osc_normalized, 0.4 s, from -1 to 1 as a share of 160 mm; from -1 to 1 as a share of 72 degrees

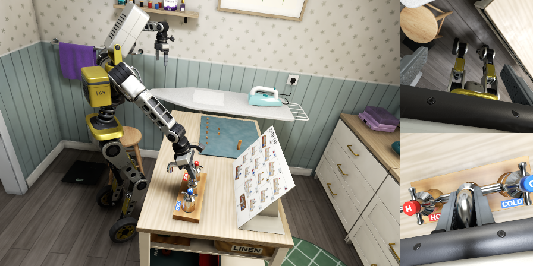R 139 -688 135, 32 -27 -91, -64 -77 0, 22. L 378 143 343, 0 0 -100, 0 -100 0, 110. Base. Camera -341 -1342 852, 51 68 -53, 84 -54 11

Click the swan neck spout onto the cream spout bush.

[0.002, -0.001, -0.111, 0.000, 0.000, 0.000, 0.83, 0.000, 0.000, 0.000, 0.000, 0.000, 0.000, -1.00, 0.000, 0.000, 0.000]
